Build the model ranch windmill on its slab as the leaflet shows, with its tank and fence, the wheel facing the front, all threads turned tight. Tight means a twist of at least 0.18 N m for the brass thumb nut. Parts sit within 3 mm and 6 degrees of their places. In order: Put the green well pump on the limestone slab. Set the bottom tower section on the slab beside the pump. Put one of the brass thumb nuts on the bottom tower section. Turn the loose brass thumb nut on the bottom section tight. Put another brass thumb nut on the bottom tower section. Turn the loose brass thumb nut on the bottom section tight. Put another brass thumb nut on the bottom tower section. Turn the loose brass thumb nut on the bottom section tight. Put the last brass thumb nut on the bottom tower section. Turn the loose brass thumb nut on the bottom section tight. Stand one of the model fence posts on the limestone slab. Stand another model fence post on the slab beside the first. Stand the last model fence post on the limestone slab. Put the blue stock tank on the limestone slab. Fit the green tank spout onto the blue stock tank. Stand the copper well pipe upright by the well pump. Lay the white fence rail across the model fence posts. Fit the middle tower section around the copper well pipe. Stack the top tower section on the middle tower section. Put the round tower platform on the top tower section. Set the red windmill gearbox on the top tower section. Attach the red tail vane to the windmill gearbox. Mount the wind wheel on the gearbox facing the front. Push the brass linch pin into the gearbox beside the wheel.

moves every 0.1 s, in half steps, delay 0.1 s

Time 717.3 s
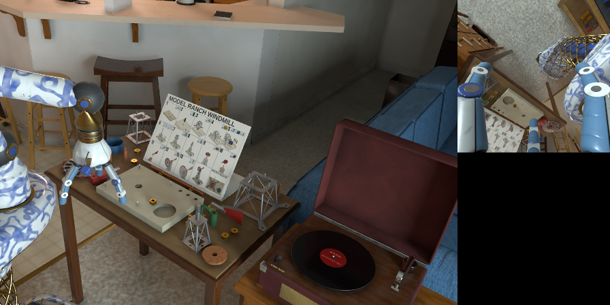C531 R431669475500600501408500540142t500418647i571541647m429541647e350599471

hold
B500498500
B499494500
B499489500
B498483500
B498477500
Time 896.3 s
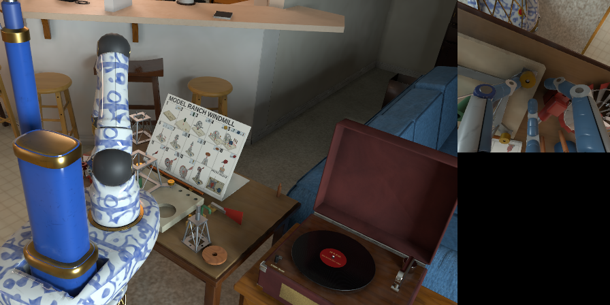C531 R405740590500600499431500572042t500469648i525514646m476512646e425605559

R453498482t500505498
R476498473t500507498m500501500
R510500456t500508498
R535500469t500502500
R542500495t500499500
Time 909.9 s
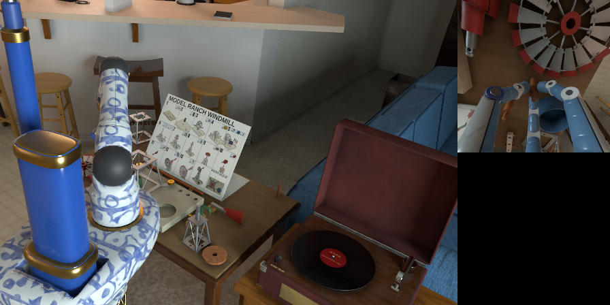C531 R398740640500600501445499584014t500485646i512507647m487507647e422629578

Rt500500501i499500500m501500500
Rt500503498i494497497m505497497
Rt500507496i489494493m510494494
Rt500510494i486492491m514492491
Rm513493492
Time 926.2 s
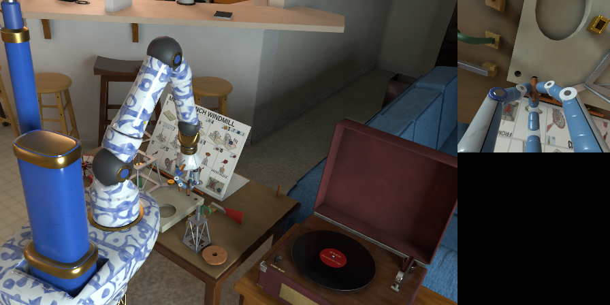C531 R484733580504600508432497573009t500488646i512506646m490506646e465600541

R500504496508500497500
R499502498
R501502497
R499500498497500499500
R500500500494500501500
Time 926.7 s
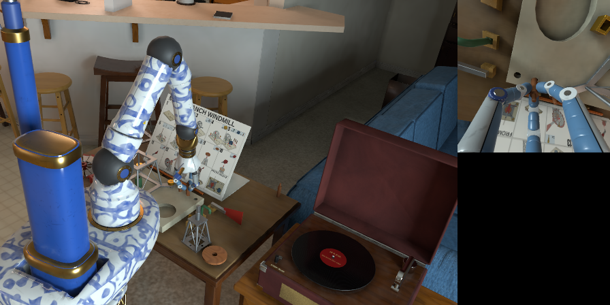C531 R484734579505599510432496573009t500488646i512506646m490506646e465599541

R502500503490500504500t500511494m513492492
R503502505488500503500
R501504506488500503500
R501506506490500504500
R502508503494500501500
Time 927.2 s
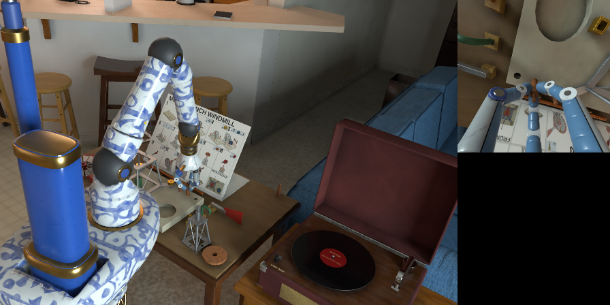C531 R484735580502600501432501573009t500488646i512507646m490506646e466602544

R501508502
R499508503
R500508500
R500508500
hold
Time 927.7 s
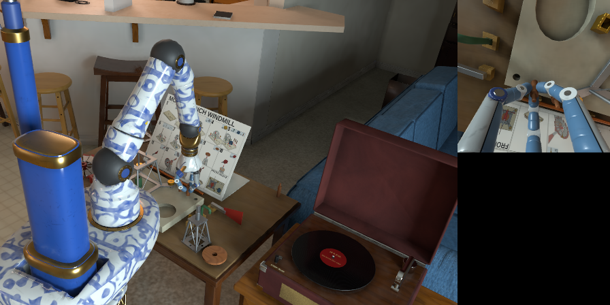C531 R484737580502600500432502573009t500488646i512507646m490506646e467603546

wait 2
Rt500508496i490494495m510494495
Rt500503499i496498499m503498499
Rt500499500i501500500m499500500
Rt500499500i501501500m499501500
Rt500498499i502501499m499501499
Rt500498499m498501499
Rt500494500i505503500m494503500
Rt500494500i505503500m494503500
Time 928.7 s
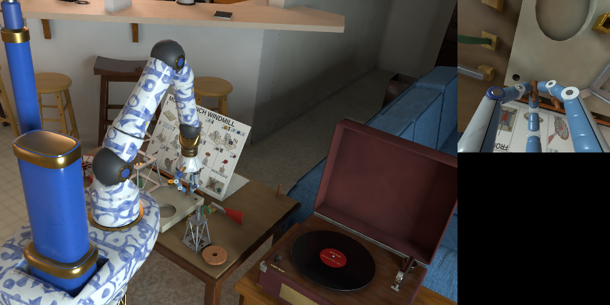C531 R484737580502600500432502573014t500485646i514508646m488507646e467603546

Rt500495501
Ri502501500
hold
hold
R500496500
R500476500
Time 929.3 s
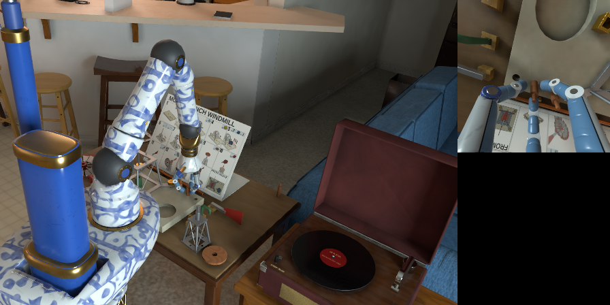C531 R484737580502600500432502573026t500479647i518511646m482510646e467603546

R500456500
R503444501498502501500
R510442501
R533446501499502498500
R560454498499504498500
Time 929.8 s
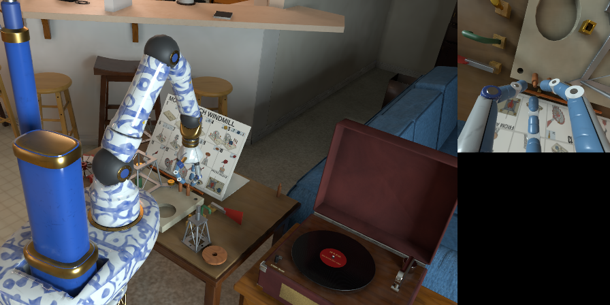C531 R486725580502600499433502574026t500479647i518510646m482510646e463597537

R580464500497504499500e513500490
R594470500498504497500
R599478500498502497500
R602484501498502497500
R602488505
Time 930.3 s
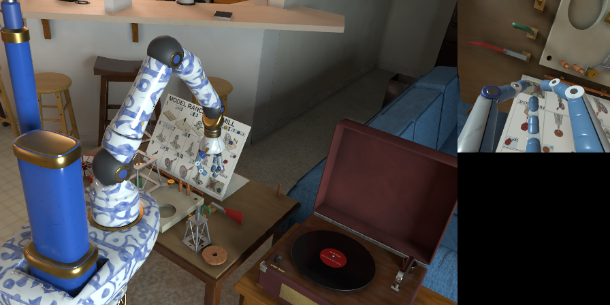C531 R509716580504600497435505576026t500479647i518510646m482510646e470599536

R603492507498500497500
R602496510
R604500516500500496500
R600504521500500496500
R600508525500498496500
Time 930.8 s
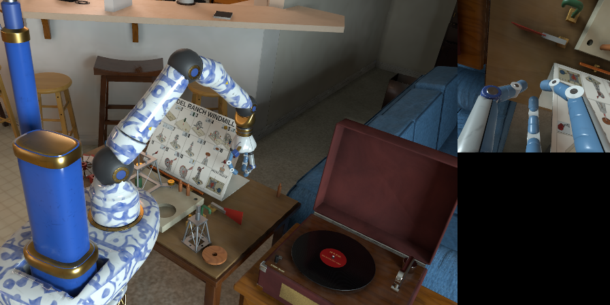C531 R534714581505600495435507576026t500479647i518510646m482510646e481608539

R597512532500498496500
R593516536500498496500
R588522540500498496500
R583528543500498496500
R565536537500496496500
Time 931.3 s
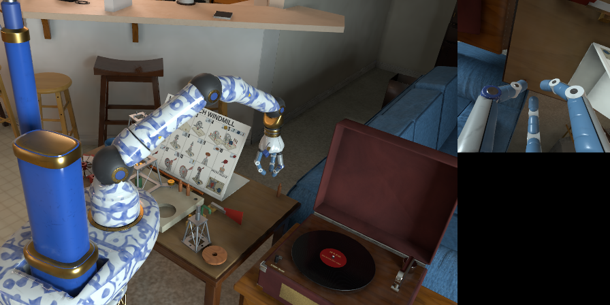C531 R560717589507600494434509575026t500479647i518510646m482510646e496628546

R547542530500496496500
R526540519
R508534509501498497500
R501520502
hold
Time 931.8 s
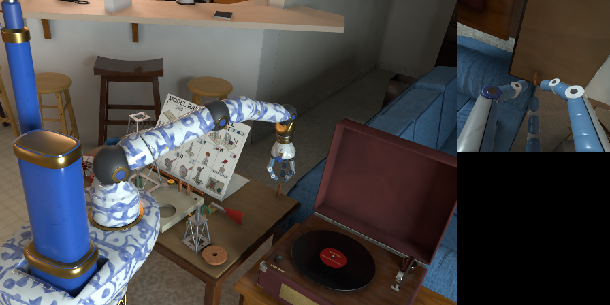C531 R571727595509599493433511573026t500479647i518510646m482510646e502649552

hold
hold
hold
R498514504
R497530507
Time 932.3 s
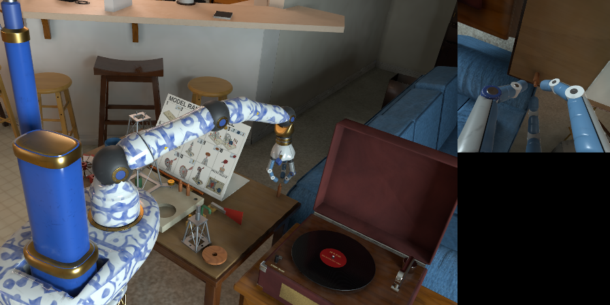C531 R571728595510599493433512573026t500479647i518510646m482510646e502649552

R499540506
R501538502502500499500
R502534499
R502526499
R502514499
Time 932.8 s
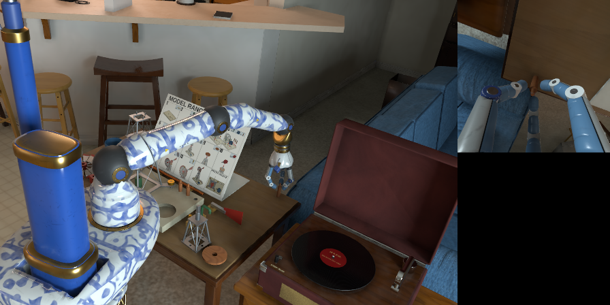C531 R571738596510599494433511573026t500479647i518510646m482510646e503654553

hold
hold
hold
R500500500t500505500i496498500m504498500
hold
Rt500506500m504498500
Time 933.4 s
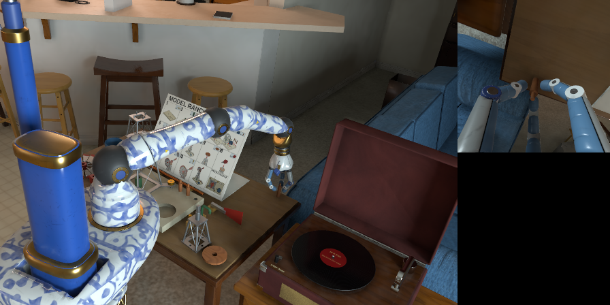C531 R572739596510599494433511573023t500481647i517510646m483510646e503655553

Rt500506500i496498500m504498500
Rt500505500i496498500m504498500
Rt500506500i496498500m504498500
Rt500506500i496497500m504497500
Rt500504497i495497497m505497497
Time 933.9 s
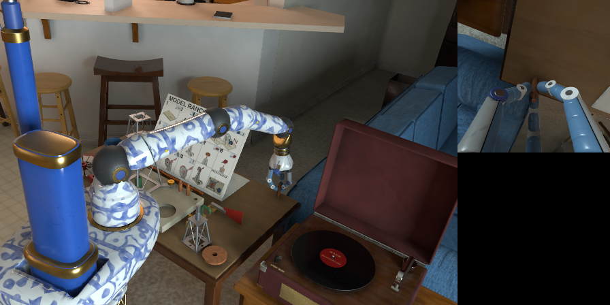C531 R572739596510599494433511573011t500489647i513508647m488507647e503655553

Rt500507495i490494494m510494494
Rt500510493i486492490m514492490
Ri487493492m513493492
hold
hold
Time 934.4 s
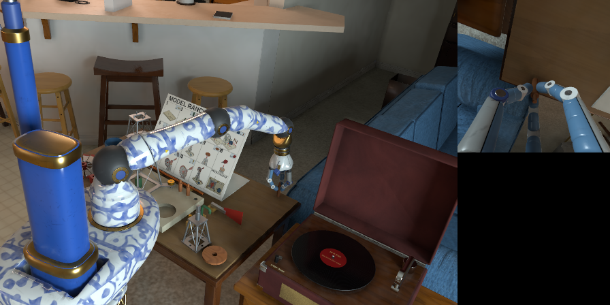C531 R572739596510599494433511573009t500490646i512507646m489506646e503655553

R496476498
R490454495
R468444487
R445446475
R422448466
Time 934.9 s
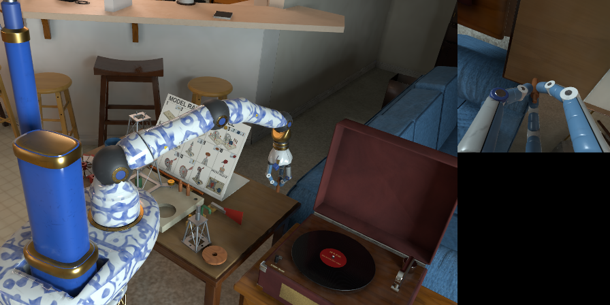C531 R567730594510599494433511573009t500490646i512507646m489506646e499638550

R412454460
R405462457
R403470457
R399480459
R397486463
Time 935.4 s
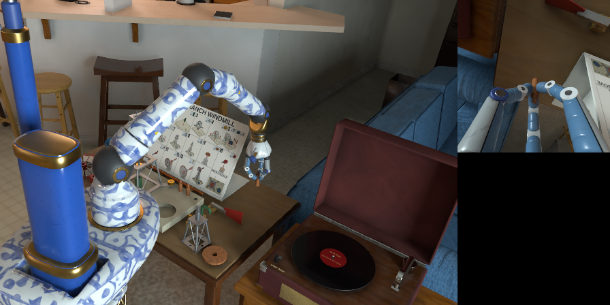C531 R542720584511599495433511573009t500490646i512507646m489506646e484611542

R397494470
R394498474
R393504479
R393508484
R394514488
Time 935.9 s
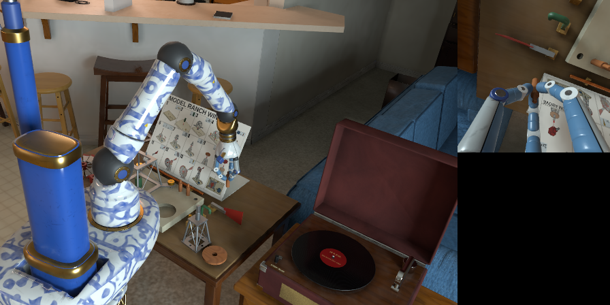C531 R514720577511599495433511573009t500490646i512507646m489506646e468599538

R400520491
R419532494t500509496i487494493m514494493
R440540495
R465542496
R487536498
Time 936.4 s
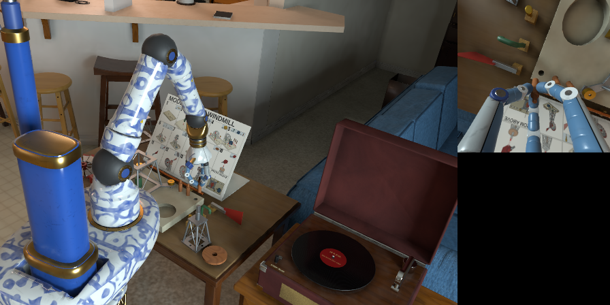C531 R492728575510599494433511573009t500490646i512507646m489507646e462599542

R497522499
R500506500
hold
hold
hold
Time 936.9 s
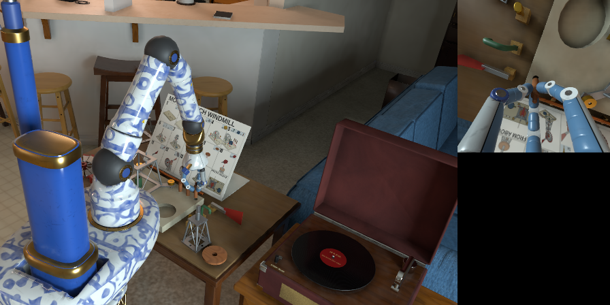C531 R492732575510599495433511573009t500490646i512507646m489507646e463600544

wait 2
R501502497506500501500
R503504493514500503500
R503506489519500505500
R503506489520500502500
R500506493518498498500
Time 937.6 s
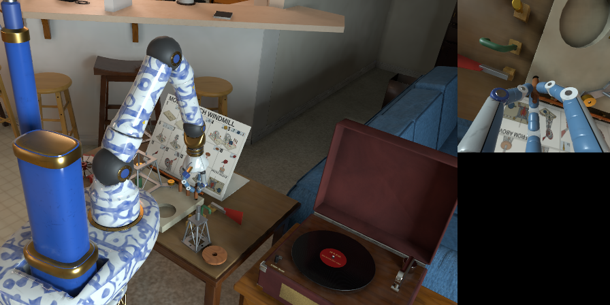C531 R492733574508600505433502574009t500490646i512507646m489507646e467599539

R499504494513500499500
R500502496506500499500
R499502498
R499502498
R499502498497500502500i486494493m515494492
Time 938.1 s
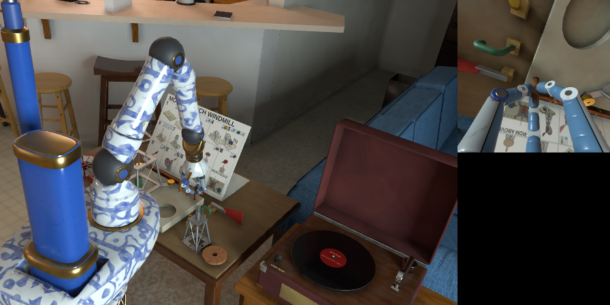C531 R492734573509599512432497573009t500490646i512507646m489507646e467599537

R500500500492500503500
R500500504490500504500
R501502506489500502500
R503504505489500502500
R501506506490500504500
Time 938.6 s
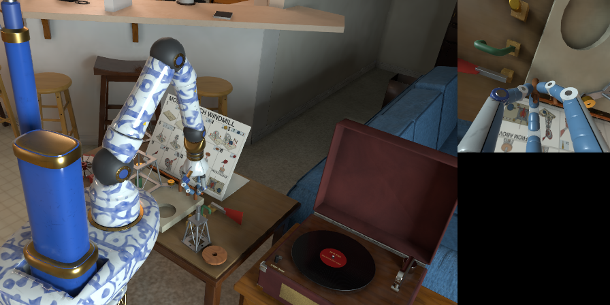C531 R492734573507600506432501573009t500491646i512507646m489507646e468600539

R500508504494500501500
R501508502
R500508500
R500508500
R500506500
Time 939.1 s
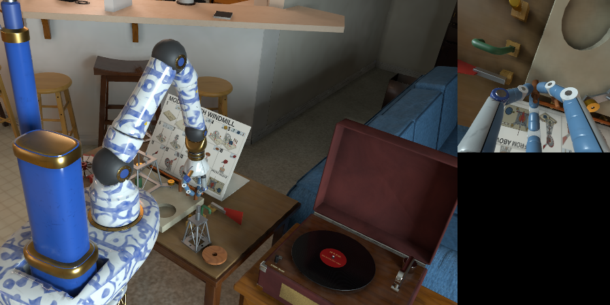C531 R492737574506600501432503573009t500491646i512507646m489507646e469602543

hold
hold
Rt500505498i490496495m510496495
Rt500501499i498499499m502499499
Rt500499500i501500500m499500500
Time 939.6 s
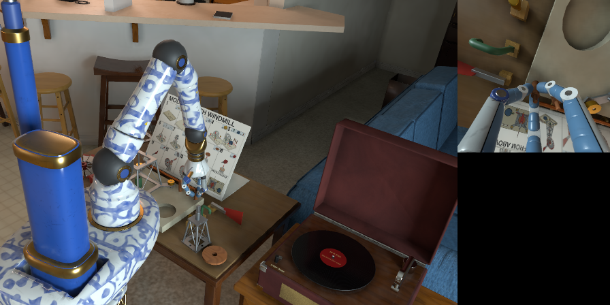C531 R492737574506600501432503573009t500490646i512508646m489507646e469602543

Rt500499500i501501500m499501500
Rt500498500i502501500m499501500
Rt500498500i502501500m498501500
Rt500492500i505503500m495503500
Ri504502500m496502500
Ri502501500
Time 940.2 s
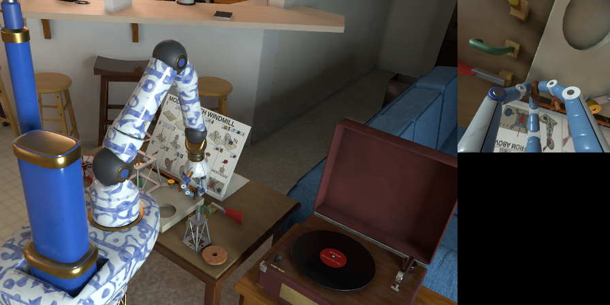C531 R492737574506600501432503573019t500484646i516510646m485509647e469602543

Rm499500500
Rt500499500
hold
R500494500
R500474500
R497450499
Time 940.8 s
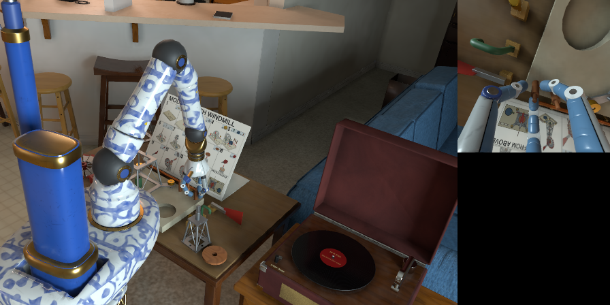C531 R492735574506600501432503573024t500480646i517510646m483510647e468601541

R497428499498500501500
R497414499
R498412501
R500414500
R501424502
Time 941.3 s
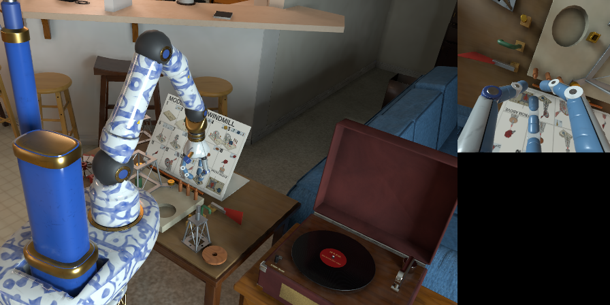C531 R491713574506600501432504573024t500480646i517510646m483510647e457591528

R501438502
R500456500
R502468499
R500484500
hold
